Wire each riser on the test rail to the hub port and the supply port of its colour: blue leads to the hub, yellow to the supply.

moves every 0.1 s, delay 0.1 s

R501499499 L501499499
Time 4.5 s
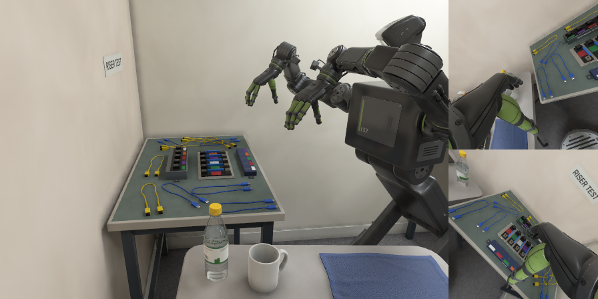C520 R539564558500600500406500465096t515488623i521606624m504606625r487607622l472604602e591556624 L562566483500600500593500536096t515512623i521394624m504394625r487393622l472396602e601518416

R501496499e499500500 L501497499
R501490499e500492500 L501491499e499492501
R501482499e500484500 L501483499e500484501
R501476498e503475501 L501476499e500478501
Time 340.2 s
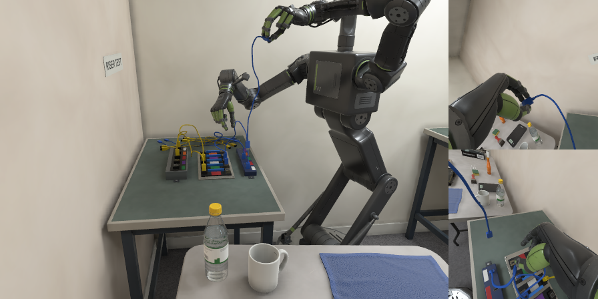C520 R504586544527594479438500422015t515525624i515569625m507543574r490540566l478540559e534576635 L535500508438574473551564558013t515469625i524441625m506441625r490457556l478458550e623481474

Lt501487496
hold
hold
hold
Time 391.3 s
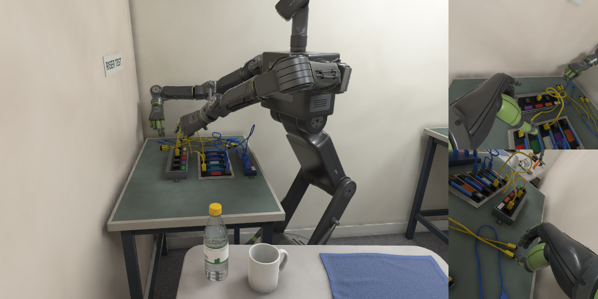C520 R418621625506600498509497400013t516534622i523561624m506563624r490541565l479539558e483568649 L466586532493567574599494515071t515512623i515394624m506457575r490459566l478461560e546525452

R501509501t499493502i501505501m500503501r500500501l500500501
Rm500504501
R502499500
Rt500497501
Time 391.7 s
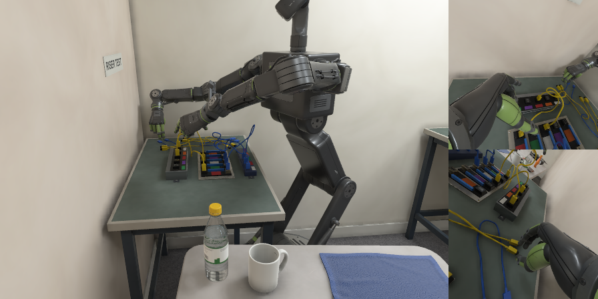C520 R418624626506600498509498400023t515528624i524566625m506566625r490540566l478539559e483568648 L466586532493567574599494515071t515512623i515394624m506457575r490459566l478461560e546525452

hold
hold
hold
hold
R502499499
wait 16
R504511493503499501500
R506523487505499501500
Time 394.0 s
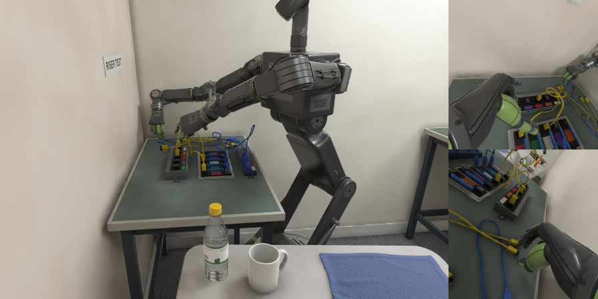C520 R418624626505600499509498400024t515527625i524566625m506566625r490541566l478539559e483569648 L466586532493567574599494515071t515512623i515394624m506457575r490459566l478461560e546525452

R505524490504499500500
R503517497
R501510499500500501500
R502508500
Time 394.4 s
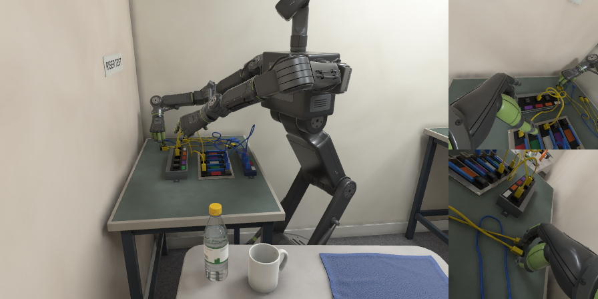C520 R419634623505600503511503401024t515527625i524565625m506566625r490541566l478539559e483572645 L466586532493567574599494515071t515512623i515394624m506457575r490459566l478461560e546525452

hold
hold
Rt500507500i500496500m500496501
hold
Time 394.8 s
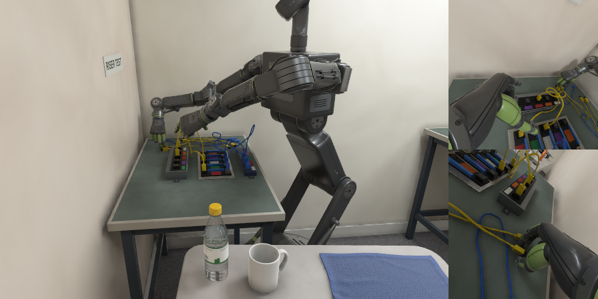C520 R419635623504600503511502401023t515527625i524566625m506566625r490541566l478539559e483573645 L466586532493567574599494515071t515512623i515394624m506457575r490459566l478461560e546525452

Ri500496500m500496500
Rt500505500i500496500m500494500
Rt500505500i500496500
Rt500505500i500495500m500495500
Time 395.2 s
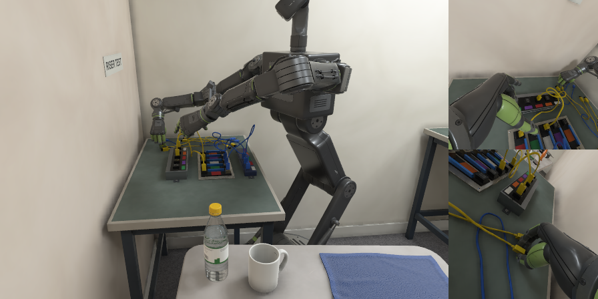C520 R419635623505600503511503401010t515535625i524561625m506560626r490541566l478539559e483573645 L466586532493567574599494515071t515512623i515394624m506457575r490459566l478461560e546525452

Rt500503499i500499500m500498499
Rt501508497i499498499m500496498r500500499l501500499
Rt501513495i499496498m500494497r500500497l501500497
Rt501515495i499494498m500493497
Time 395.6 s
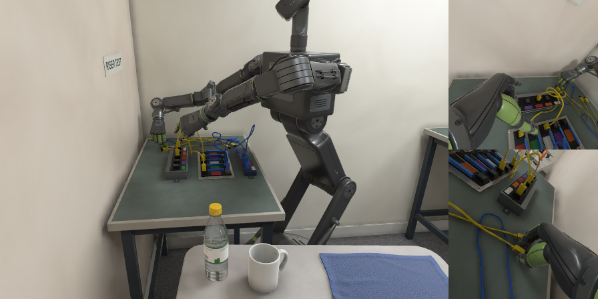C520 R419635623505600503511503401008t515536625i524560626m506559626r490541565l479539559e483573645 L466586532493567574599494515071t515512623i515394624m506457575r490459566l478461560e546525452

Rt501513496r500500497l501500497
Rr500500497
Rl500500498
Rr500500497l500500498
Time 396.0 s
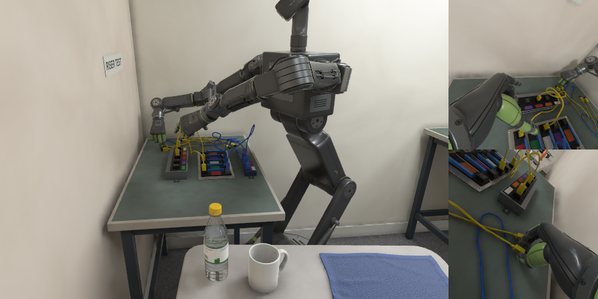C520 R419635623505600503511503401007t515537625i524559625m507559626r490540561l479539555e483573645 L466586532493567574599494515071t515512623i515394624m506457575r490459566l478461560e546525452

hold
Rr500501497l500501498
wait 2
Rr499501499l500501499
R502497499 Lt500488502i500506502
R502493499502500500500 L502497498t500483502i500511502
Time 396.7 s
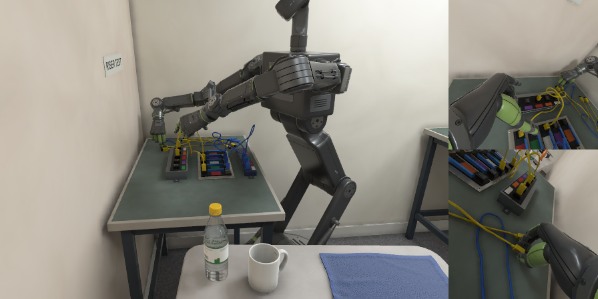C520 R419635623505600503511503401007t515537625i524559625m507559626r490542557l478541552e483573645 L466586532493567574599494515068t515509624i515396624m506457575r490459566l478461560e546525452

R502487499504500500500r500501499l500501499 L504494497t500485501i500512501
R503481498506500500500 L506491494t500490500i500511500
R504477497508500499500 L508488492t500489500i500510500
R505473497509500499500 L509486491t500487500i500511500
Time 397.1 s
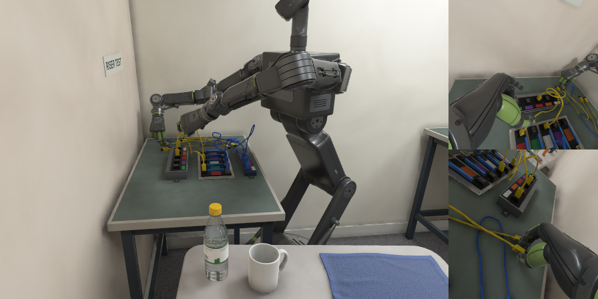C520 R419628622505599512511511401007t515537625i524559625m507559626r490543556l478542551e484571648 L467583530493567574599494515042t515491625i515412626m506457575r490459566l478461560e548521451

R505471498509500498500 L509484490t500488500i500511500
R507473498508500496500 L509482489t500491500i500511500
R509477500507501495500 L510482488t500492500i500512500
R510483501505501494500e497491502 L510484489t500499499i500504499m500500499
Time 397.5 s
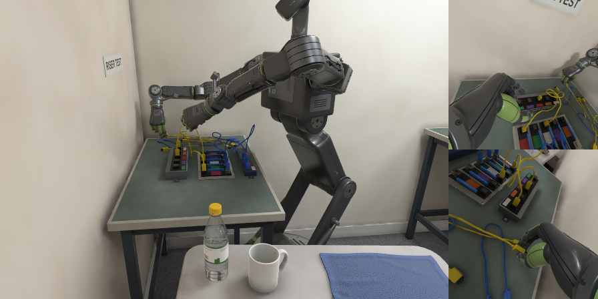C520 R422618622510597524511523403007t515537625i524559625m507559626r490543556l478542551e483568650 L471576525492567574599494515021t515478625i515427626m506457575r490459566l478461560e553510451

R511488502503502494500 L510484491t501493498i501509498m500500498r500500498l501499498
R510492502502502494500 L509486492t500499499i500504499m500499500r500501500l501500500
R509495502501501494500 L508488492t500494499i500507499m500500499r500500499l500500499
R507496500500501496500 L505492494t500492499i501509499m500500497r500500497l500500498
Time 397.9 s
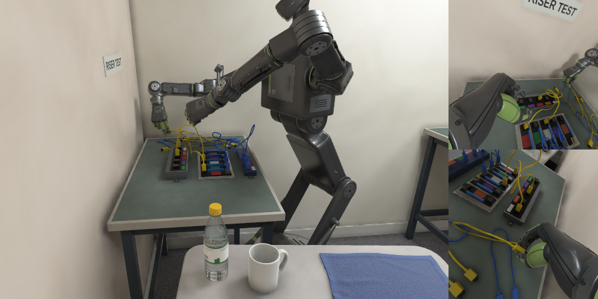C520 R426614624519594527511525404007t515537625i524559625m507559626r490543556l478542551e483566651 L474570521492567574599494515014t515474623i515434624m507456573r490460565l479461559e556496457

R505497500500501497500 L504494497t500501501i500499501m500500501r500500501l500500501
R504498500 Lt500497500i500502500m499500500r500499500l501500500
Lt500505501i499494501m500500502r500500502l500500502
Rm499492496
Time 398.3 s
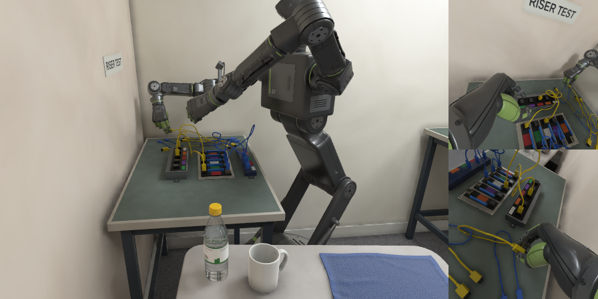C520 R427614624522594527510525404007t515537625i524559625m507559626r490543556l478542551e483566651 L474568521492567574599494515009t515471624i516436625m506457573r490459565l479461559e557492459

hold
Lm500500501
hold
L502499499 B499501499
B494507493
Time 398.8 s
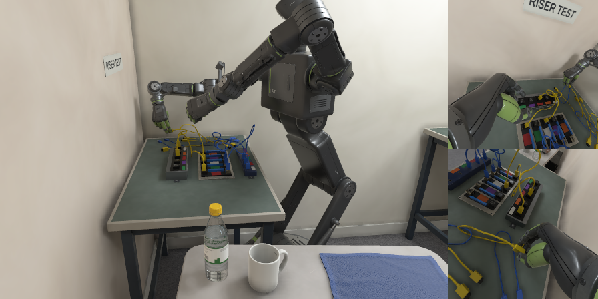C520 R427614624522594527510525404007t515536625i524559625m507558625r490543556l478542551e483565651 L474568521493567574599494515015t515474624i515432625m507457574r490460566l478461560e557492459

B485516483
L505498499 B476527473
B468537464
B463543458
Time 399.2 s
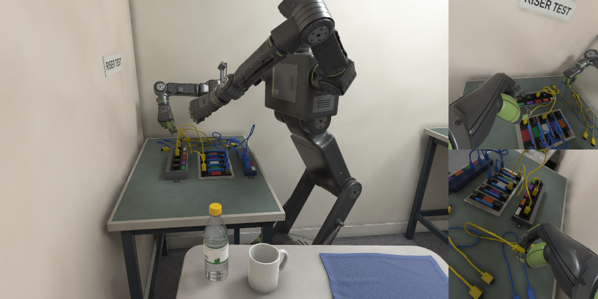C520 R440614629524594525505525403007t515536625i524559625m507558625r490543556l478542551e503566653 L481568523497567574599494509015t515474624i515432625m507457574r490460566l478461560e563492455

B460545456
B462543457
B466539461
B473532468
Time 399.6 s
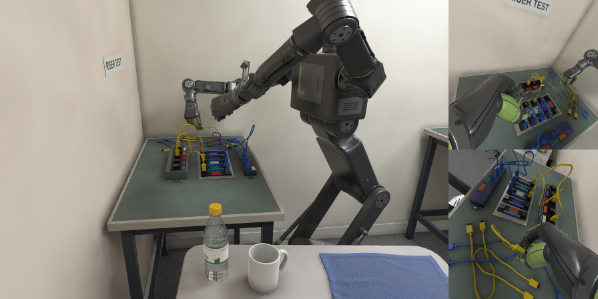C520 R474613636526594522492525403007t515536625i524559625m507558625r490543556l478542551e536565652 L502568526506566574600495496015t515474624i515432625m507457574r490460566l478461560e570492450

B481522478
B491510489
hold
hold
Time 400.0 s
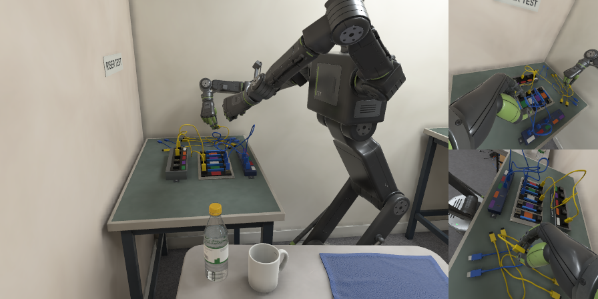C520 R488613637527594521487525404007t515536625i524559625m507558625r490543556l478542551e547566651 L509568526510566574599495491015t515474624i515432625m507457574r490460566l478461560e573492447

hold
hold
hold
hold
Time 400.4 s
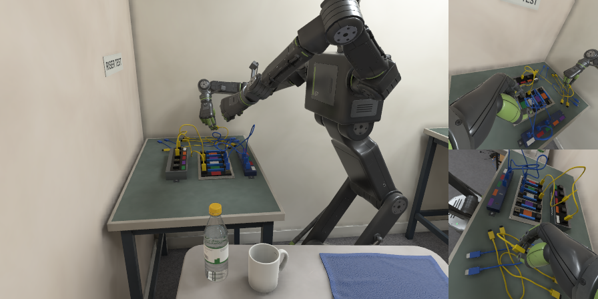C520 R486614639528594520487525404007t515536625i524559625m507558625r490543556l478542551e547565651 L507568527511567574599494491015t515474624i515432625m507457574r490460566l478461560e573492447

hold
hold
R498488497506496501500
R497476494513493503500 L501499499
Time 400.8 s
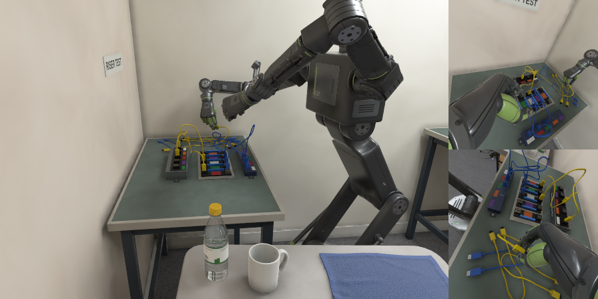C520 R487613638527594522487526404007t515536625i524559625m507558625r490543556l478542551e547565651 L508568527511567574599494491015t515474624i515432625m507457574r490460566l478461560e573492447

R496469492516491504500
R497469491516490504500e490487497
R496467491517490503500i499494498m499494497e488480497
R495465492517490503500e485475496
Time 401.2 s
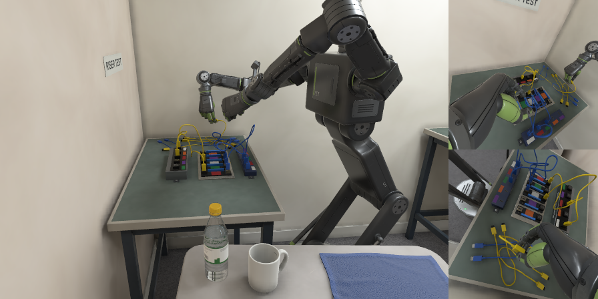C520 R484601636517587546498547412007t515536625i524559625m506558625r490543556l478542551e543559651 L508568526511567574599494491015t515474624i515432625m507457574r490460566l478461560e573492447

R495462491516489502500e485474494
R495461490515488500500e484472491
R495459491512489497500e482470487
R494457491508490495500e482461486
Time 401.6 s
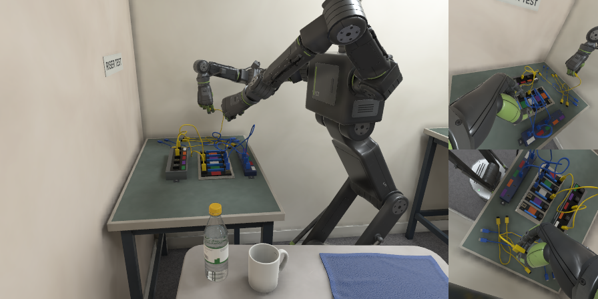C520 R480584633506574567511566426007t515536625i524559625m506558625r490543556l478542551e536546647 L508568527511567574599494491015t515474624i515432625m507457574r490460566l478461560e573492447

R494456491503492493500e484451485 Le499499503
R495453493499494491500e487444482 L502499500
R496451494496495492500e491445480
R496450494496496496500e494449479
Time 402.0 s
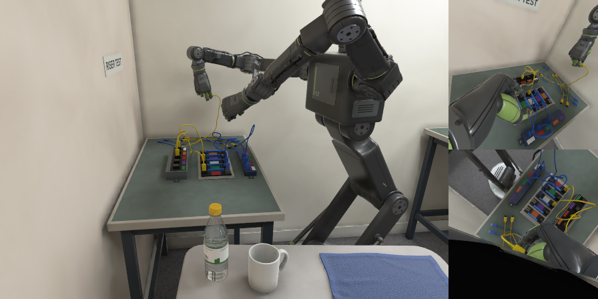C520 R478565631507571570527566430007t515536625i524559625m506558625r490543556l478542551e531524641 L508568527511567574599494491015t515474624i515432625m507457574r490460566l478461560e573492447

R497450493497497501500e499458483
R498454493498498505500e504468489
R499470496499498505500
R500486498500499503500
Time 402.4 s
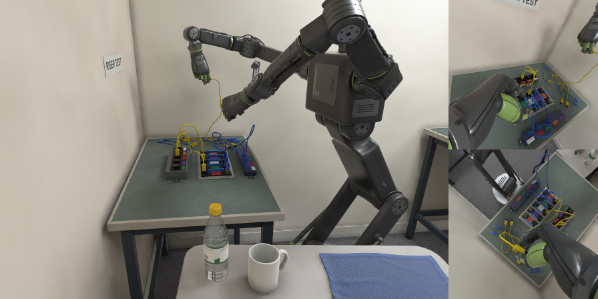C520 R476546628502574567528564428007t515536625i524559625m506558625r490543556l478542551e532510636 L508568527511567574599494491015t515474624i515432625m507457574r490460566l478461560e573492447

hold
R501498499
hold
hold
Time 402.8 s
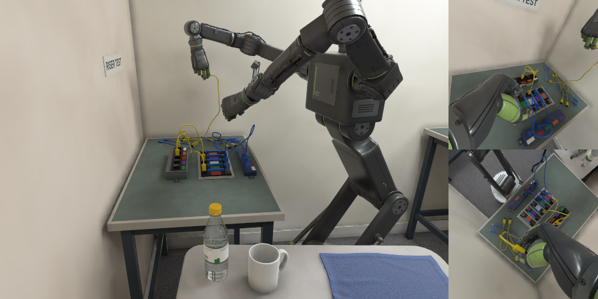C520 R475544628501574567528564428007t515536625i524559625m506558625r490543556l478542551e532510636 L508568527511567574599494491015t515474624i515432625m507457574r490460566l478461560e573492447

hold
hold
hold
Rt500512496m500494498
R503499499
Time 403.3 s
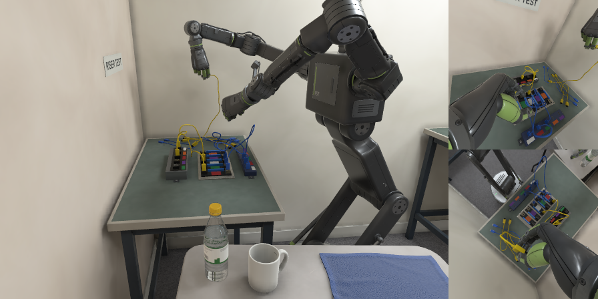C520 R475544628501574567527564428007t515536625i524559625m506558625r490543556l478542551e532510636 L508568527511567574599494491015t515474624i515432625m507457574r490460566l478461560e573492447

hold
R502498499
hold
R502487497501499505500e504490500
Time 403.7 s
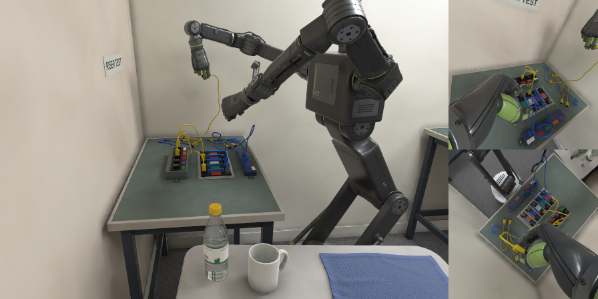C520 R475544628501574567527564428007t515536625i524559625m506558626r490543556l478542551e532510636 L508568527511567574599494491015t515474624i515432625m507457574r490460566l478461560e573492447

R502468494502498513500e513475504
R503455492503497519500e519470507
R505453491504497522500e520476510
R506458491504497523500e519484512
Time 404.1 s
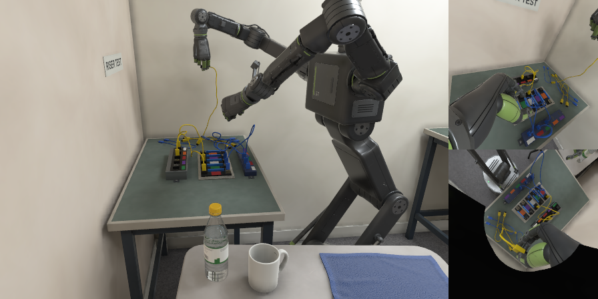C520 R475528626480569570513572432007t515536625i524559625m506558626r490543556l478542551e540500640 L508568527511567574599494491015t515474624i515432625m507457574r490460566l478461560e573492447

R506462491505498522500e517488511
R506466492505498521500e515490510
R506469492505497520500
R506477494504498515500
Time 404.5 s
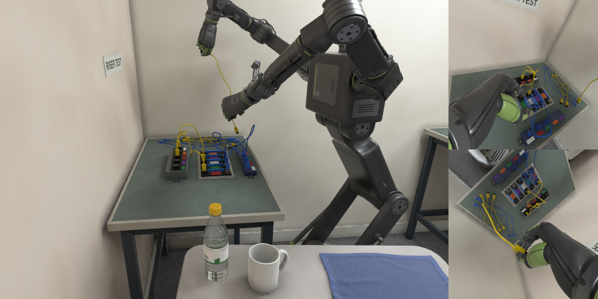C520 R476513623458554573492578437007t515536625i524559625m506558626r490543556l478542551e547495645 L508568527511567574599494491015t515474624i515432625m507457574r490460566l478461560e573492448

R504486496502499508500
hold
hold
hold
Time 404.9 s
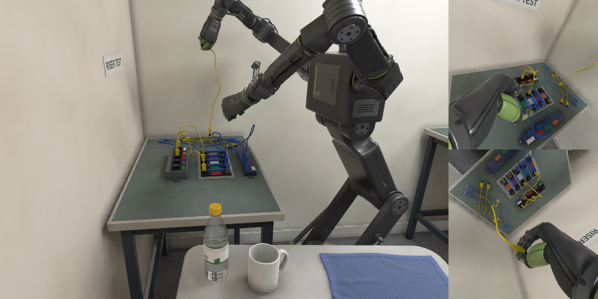C520 R476509622453550573487578439007t515536625i524559625m506558626r490543556l478542551e549495646 L508568527511567574599494491015t515474624i515432625m507457574r490460566l478461560e573492448

hold
R503498499
hold
hold
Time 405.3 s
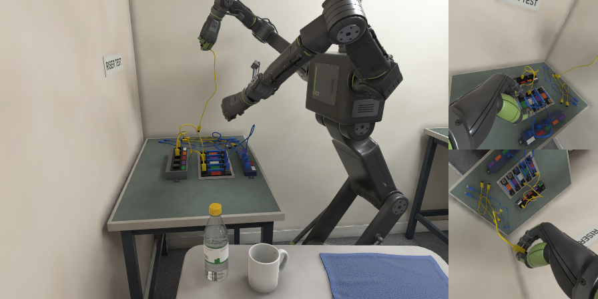C520 R477509622453550573487578439007t515536625i524559625m506558626r490543556l478542551e549495646 L508568527511567574599494491015t515474624i515432625m507457574r490460566l478461560e573492447

hold
hold
hold
hold
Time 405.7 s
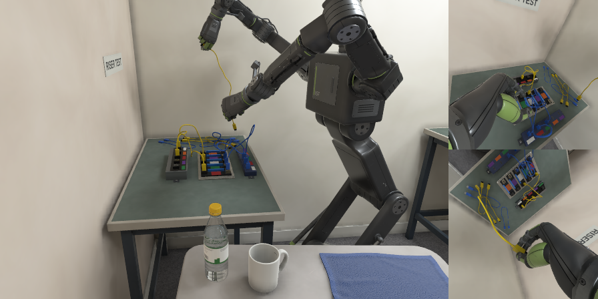C520 R477509622453550573487578439007t515536625i524559625m506558626r490543556l478542551e549495646 L508568527511567574599494491015t515474624i515432625m507457574r490460566l478461560e573492447

hold
hold
hold
hold
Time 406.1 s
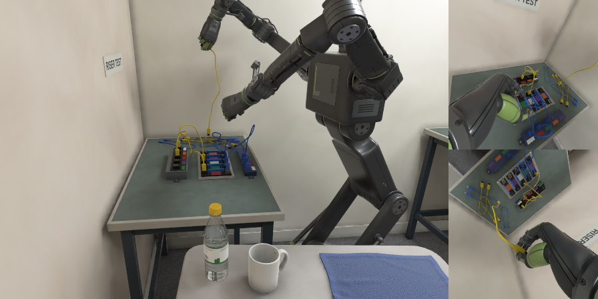C520 R477509622453550573487578439007t515536625i524559625m506558626r490543556l478542551e549495646 L508568527511567574599494491015t515474624i515432625m507457574r490460566l478461560e573492447

Rt500512496i498493497
R502499498
R502499496 B501499498
R503498494500499501500 B503498496
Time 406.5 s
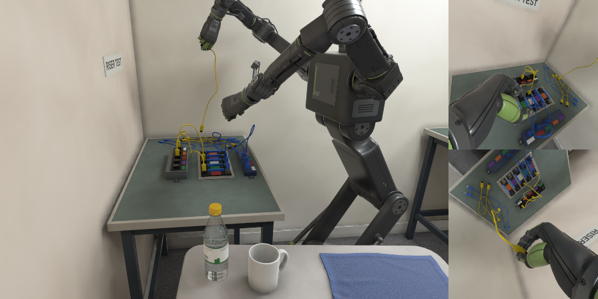C520 R477509621454550573487578439007t515536625i523559625m506558626r490543556l478542551e549495646 L508568527511567574599494491015t515474624i515432625m507457574r490460566l478461560e572492448

R503498492 B504497494
R503499490500498500500 B505496492
R504500486 B507495490
R505499484500498500500 B508494489
